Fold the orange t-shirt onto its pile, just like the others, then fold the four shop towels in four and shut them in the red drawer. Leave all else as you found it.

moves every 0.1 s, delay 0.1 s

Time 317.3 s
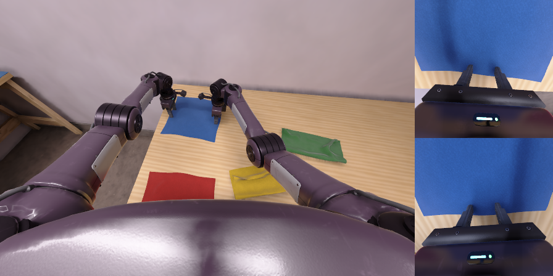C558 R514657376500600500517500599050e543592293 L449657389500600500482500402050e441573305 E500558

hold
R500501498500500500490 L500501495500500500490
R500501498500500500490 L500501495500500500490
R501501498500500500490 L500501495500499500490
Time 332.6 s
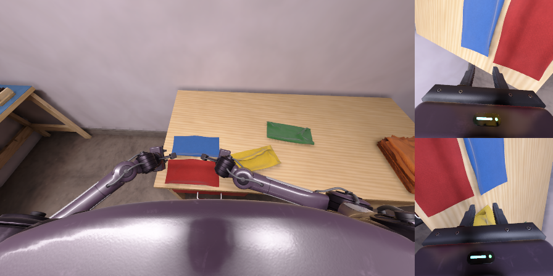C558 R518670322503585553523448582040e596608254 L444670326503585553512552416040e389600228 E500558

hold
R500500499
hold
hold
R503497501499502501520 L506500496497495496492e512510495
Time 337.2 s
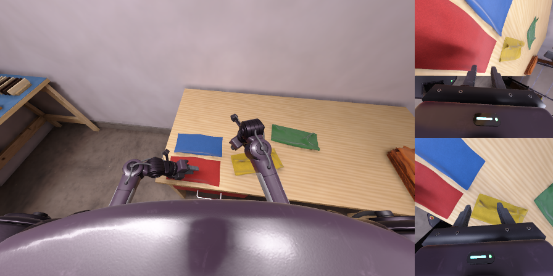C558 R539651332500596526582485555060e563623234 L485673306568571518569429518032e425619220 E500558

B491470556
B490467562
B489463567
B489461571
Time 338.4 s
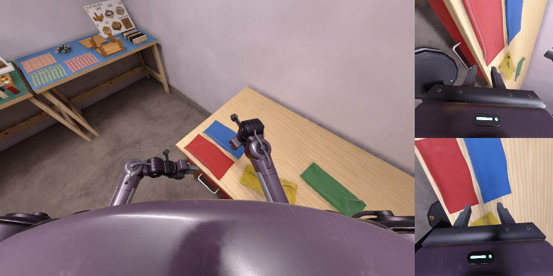C558 R539651332500596526582485555060e562623234 L485673306568571518569429518032e425620221 E500558

B488459576
B489461572
B490463567
B490466563
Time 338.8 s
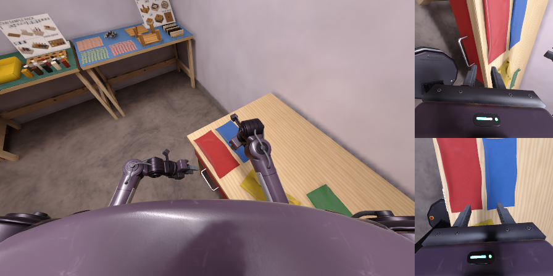C558 R538651332500596526582485555060e562623234 L484673306568571518569430518032e425620221 E500558

B491469557
B492472550
B492476544
B493481537
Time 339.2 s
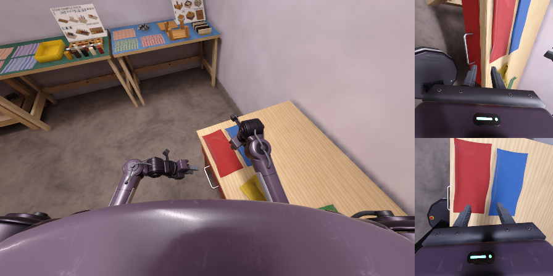C558 R538651332500596526582485555060e562623234 L484673306568571518569430518032e425620221 E500558

B495485529
B497488521
B498493513
hold
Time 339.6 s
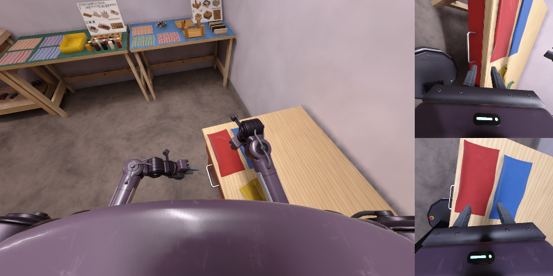C558 R538651332500596526582485555060e562623234 L484673306568571518569430518032e425620221 E500558

hold
hold
hold
hold
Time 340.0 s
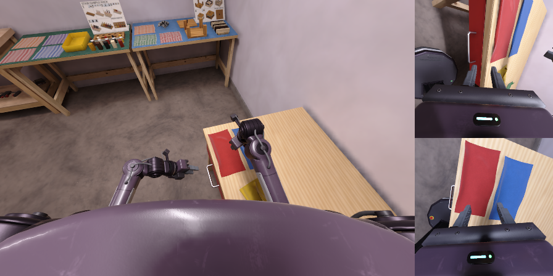C558 R538651332500597526582485555060e562623234 L485673306568571518569430518032e425619220 E500558

hold
hold
hold
hold
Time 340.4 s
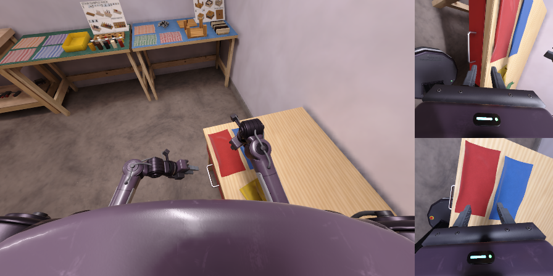C558 R538651332500597526582485555060e562623234 L484673306568571518569430518032e425619220 E500558

R500501499 L500501499
R500507499e499508501 L500507499e500508501
R500515499e499517501 L501515499e500517501
R501522499e500521501 L501522499e500522501
R501526499e500521500 L500526500e501521501
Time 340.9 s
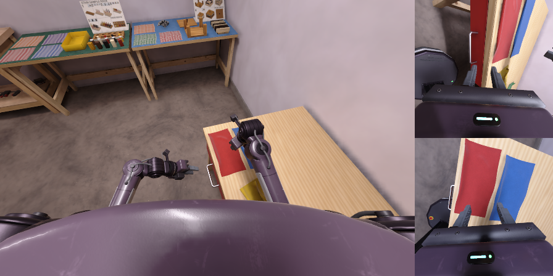C558 R538651332500597526582485555060e562623234 L485674306568571518569430518032e425619221 E500558

R500523499e500520500 L500523499e501521501
R500519499e499520501 L500519499e500520501
R500518499e499520501 L500518499e499520501
R500520499e499520501 L500520499e500520501
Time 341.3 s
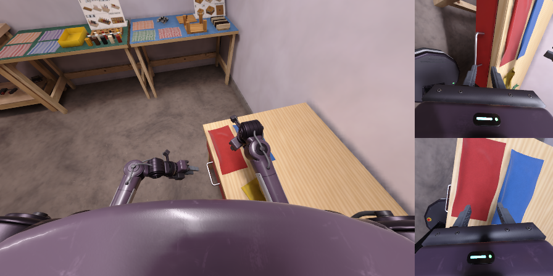C558 R538653332500597526582485555060e562623233 L485675306568571518569430518032e425620220 E500558

R500518499e500520502 L500519499e500520501
R500513499e499520503 L501514499e500520501
R501506499e499513503 L501506499e499513501
Le500505501
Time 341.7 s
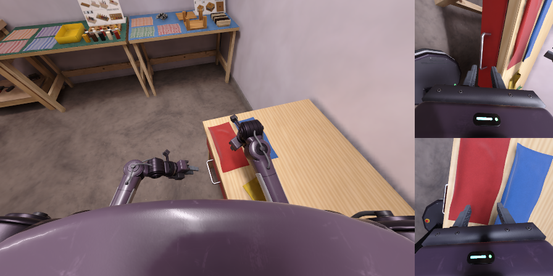C558 R538652332500597526582485555060e562623233 L485674306568571518569430518032e425619220 E500558

R500499499
L500500499
hold
L501501500
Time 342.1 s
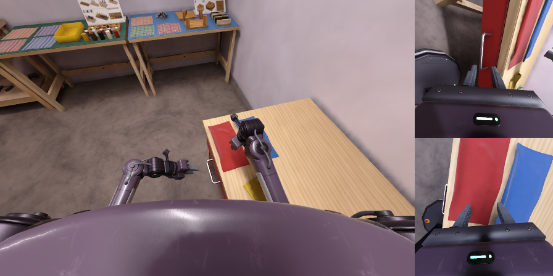C558 R538651332500596526582485555060e562623234 L485673306568571518569430518032e425620220 E500558

L508510502
L517520505
L521525506
L521526506500499500500
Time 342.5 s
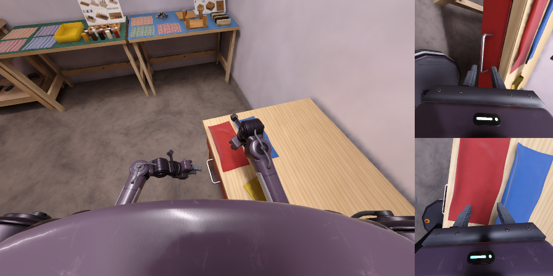C558 R538651332500596526582485555060e562623234 L489679308568571518569429518032e427620222 E500558

L520525506
L519523505
L516518504
L514514503
